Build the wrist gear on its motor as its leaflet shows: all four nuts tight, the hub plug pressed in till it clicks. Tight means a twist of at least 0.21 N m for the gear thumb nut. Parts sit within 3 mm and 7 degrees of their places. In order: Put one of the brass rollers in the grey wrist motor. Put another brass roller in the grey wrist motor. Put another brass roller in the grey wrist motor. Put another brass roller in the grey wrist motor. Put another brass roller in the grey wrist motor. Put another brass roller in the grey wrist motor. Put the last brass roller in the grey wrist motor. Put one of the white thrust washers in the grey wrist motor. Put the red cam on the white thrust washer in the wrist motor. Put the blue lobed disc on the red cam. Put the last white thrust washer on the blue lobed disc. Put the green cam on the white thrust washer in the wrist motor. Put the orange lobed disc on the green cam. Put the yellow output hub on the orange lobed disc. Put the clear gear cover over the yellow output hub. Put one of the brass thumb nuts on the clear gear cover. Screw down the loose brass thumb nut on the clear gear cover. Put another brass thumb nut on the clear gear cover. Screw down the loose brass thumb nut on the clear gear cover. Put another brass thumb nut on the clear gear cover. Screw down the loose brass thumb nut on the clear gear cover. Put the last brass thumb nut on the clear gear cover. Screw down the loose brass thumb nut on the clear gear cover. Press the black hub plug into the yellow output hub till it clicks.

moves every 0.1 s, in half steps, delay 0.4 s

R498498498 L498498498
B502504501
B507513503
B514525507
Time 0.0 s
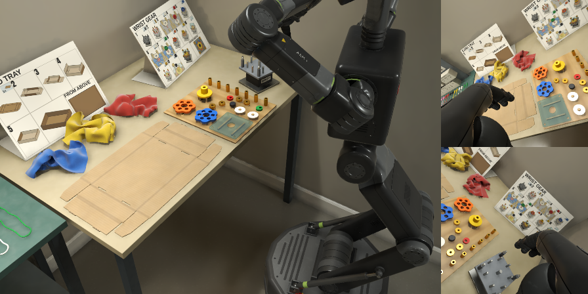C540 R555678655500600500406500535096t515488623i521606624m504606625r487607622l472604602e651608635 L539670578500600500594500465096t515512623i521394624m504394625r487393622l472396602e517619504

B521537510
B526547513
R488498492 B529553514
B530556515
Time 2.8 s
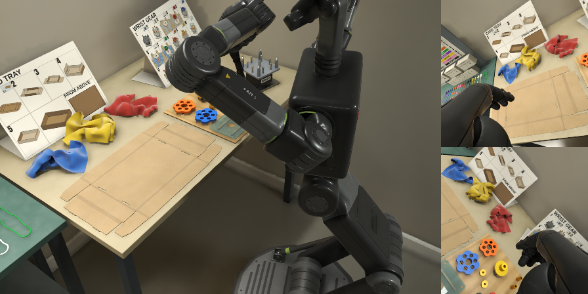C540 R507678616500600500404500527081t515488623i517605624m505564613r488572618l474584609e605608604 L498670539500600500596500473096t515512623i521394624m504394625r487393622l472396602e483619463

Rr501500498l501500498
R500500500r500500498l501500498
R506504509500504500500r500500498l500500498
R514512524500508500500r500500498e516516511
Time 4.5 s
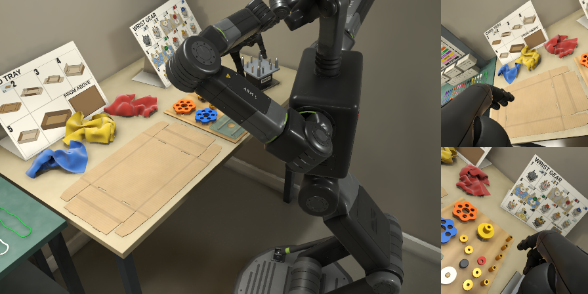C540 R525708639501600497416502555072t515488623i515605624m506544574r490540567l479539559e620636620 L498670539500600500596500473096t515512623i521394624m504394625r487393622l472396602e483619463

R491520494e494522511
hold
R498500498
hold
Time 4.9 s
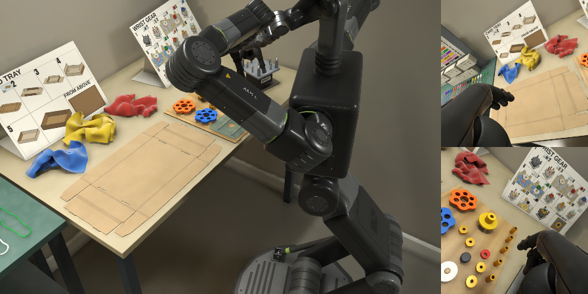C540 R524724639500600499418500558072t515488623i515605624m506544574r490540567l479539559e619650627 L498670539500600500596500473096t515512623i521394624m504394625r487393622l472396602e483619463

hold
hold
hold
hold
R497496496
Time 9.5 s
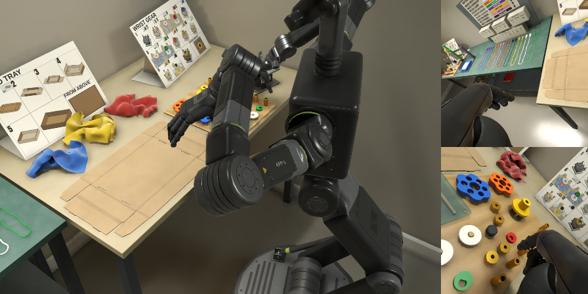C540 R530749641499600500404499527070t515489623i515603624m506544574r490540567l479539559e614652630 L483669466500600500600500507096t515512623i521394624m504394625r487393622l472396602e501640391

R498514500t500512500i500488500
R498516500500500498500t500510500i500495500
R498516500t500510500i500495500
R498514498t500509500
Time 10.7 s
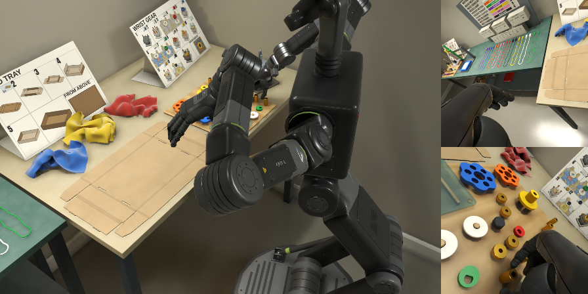C540 R530757641500600500404500527020t515521624i516569625m507543574r490541566l479539560e613658632 L483669466500600500600500507096t515512623i521394624m504394625r487393622l472396602e501640391

Rt500504500i500494500
Rt499504500i500494500
Rt499504500i500494500
Rt500504500i501494500
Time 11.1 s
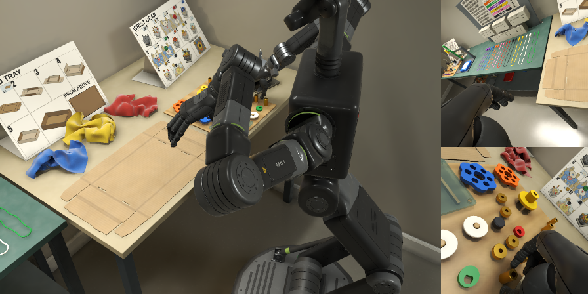C540 R530757641500600500404500527016t515524624i515567626m506543574r490541566l478539560e613658632 L483669466500600500600500507096t515512623i521394624m504394625r487393622l472396602e501640391

Rt500504500i501494500
Rt500505500i500498499
R498500498t501505499i501493498m500500499l501500499
Rt501510497i502488496m500500497r500500498l501500497
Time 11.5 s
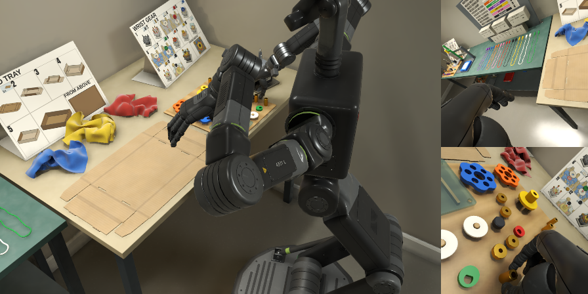C540 R530757641500600500404500527007t515529624i515560626m506543575r490541566l478539560e613658632 L483669466500600500600500507096t515512623i521394624m504394625r487393622l472396602e501640391

Rt502514495i503483494r500500497
Rm500500497
Rt502515496i503483494m500500497r500500497l501500497
Rt501515496m500500497r500500497
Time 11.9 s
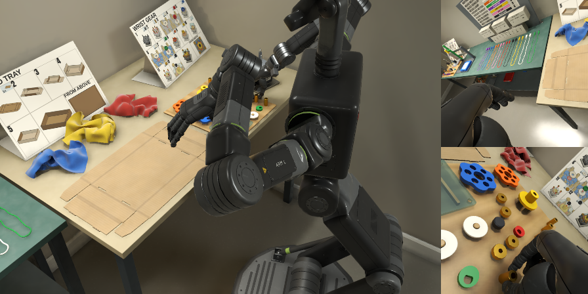C540 R530757641500600500404500527004t515532625i516559626m506543574r490541566l479539560e613658632 L483669466500600500600500507096t515512623i521394624m504394625r487393622l472396602e501640391

Rm500500497
Rm500500497r500500497l500500498
R498496498
R498476498t503514495m500500497r500501497l500500498
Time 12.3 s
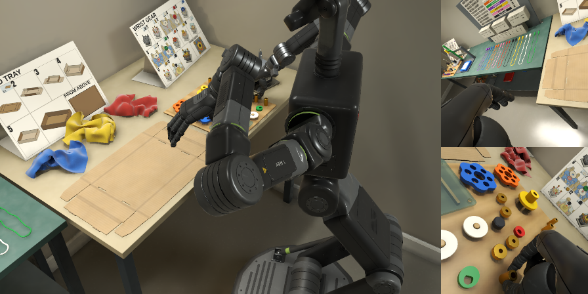C540 R530757641500600500404500527003t515532624i517557626m506544571r490540563l479539557e613658632 L483669466500600500600500507096t515512623i521394624m504394625r487393622l472396602e501640391

R498452500
R499422506500502500500t504514495m500500497l500501499
R502402514e509422472
R503394528500504500500t504515496m500501498r499501499l500501499e504412467
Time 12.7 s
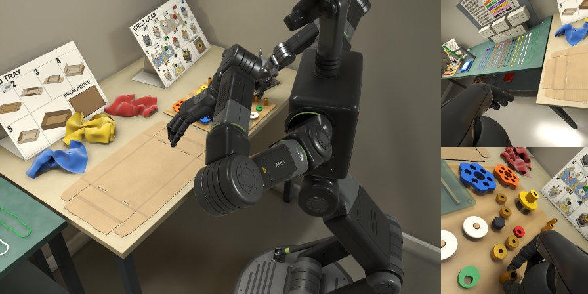C540 R530756641500600500404500527003t514533624i518557626m506544567r490540559l479539553e613657632 L483669466500600500600500507096t515512623i521394624m504394625r487393622l472396602e501640391

R504396542500506500500e516436465
R505406564500510500500e527474471
R511414583500512500500r500501499l500501499e535508479
R515432605498514500500e524526496
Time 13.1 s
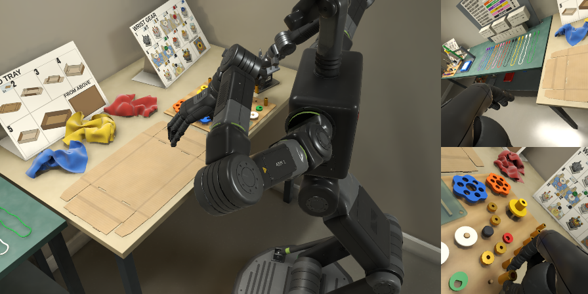C540 R531740643500600500404500528003t515532624i518557626m506544564r490541557l479540552e615642626 L483669466500600500600500507096t515512623i521394624m504394625r487393622l472396602e501639391

R517454615498516500500
R518482621500516500500 L496500501
R518504623500516500500t504515495r500501500
R515526607500514498500
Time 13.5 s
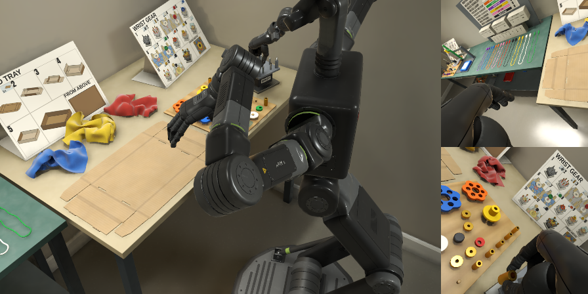C540 R533722657500600501406500535003t515532624i518557626m506545563r490542556l478541551e620641622 L483669465500600500600500507096t515512623i521394624m504394625r487393622l472396602e501640391

R512542589502514498500
R509550559502510500500
R506548531502506500500
R500532512
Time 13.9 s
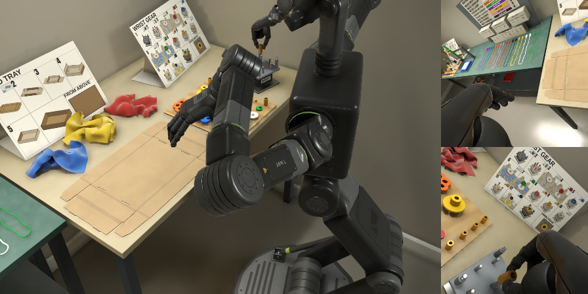C540 R536719679500600500410500544003t515532624i518557626m506545563r490543556l478541551e618647626 L483669466500600500600500507096t515512623i521394624m504394625r487393622l472396602e501640391

hold
R498502498502502500500
hold
R498498498
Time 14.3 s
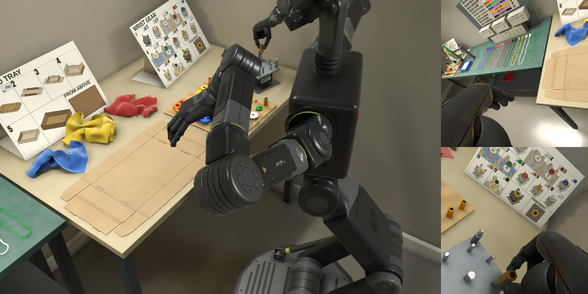C540 R539729693500600499413500550003t516532624i518557626m506545563r490543556l478541551e612655632 L483669466500600500600500507096t515512623i521394624m504394625r487393622l472396602e501640391

hold
R496500501504500499500
R496502499
R496504499
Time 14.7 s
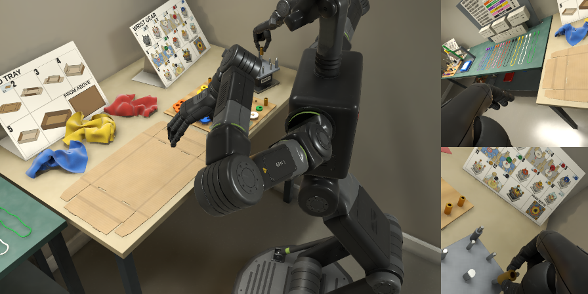C540 R539730693500600500414500551003t516532624i518557626m506545563r490543556l478541551e612655632 L483669466500600500600500507096t515512623i521394624m504394625r487393622l472396602e501640391

R498508498
R498510498
R498512498
R498510498
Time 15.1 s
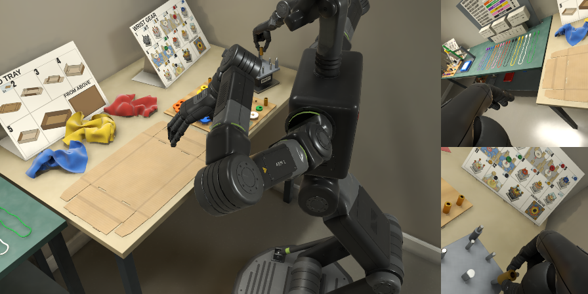C540 R539731694500600502414499551003t516532624i518557626m506545563r490543556l478541551e612655632 L483669466500600500600500507096t515512623i521394624m504394625r487393622l472396602e501640391

R498510498
R498510498
R498510498
R498510498
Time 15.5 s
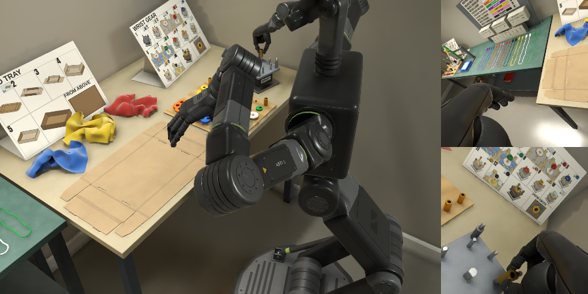C540 R539733694500600502414499551003t516532624i518557626m506545563r490543556l478541551e612656632 L483669466500600500600500507096t515512623i521394624m504394625r487393622l472396602e501640391

R498510498t504515495
R498510498
R498510498
R498510498
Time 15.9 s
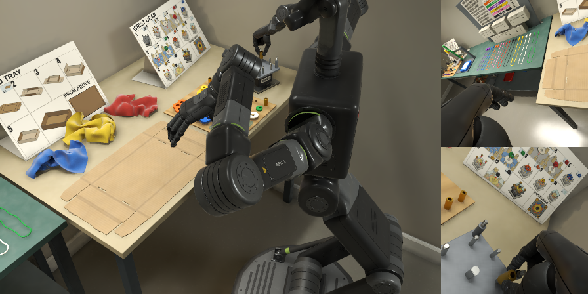C540 R539735694500600502414499551003t516532624i518557626m506545563r490543556l478541551e611657632 L483669466500600500600500507096t515512623i521394624m504394625r487393622l472396602e501640391

R498508498
R497504496
hold
hold
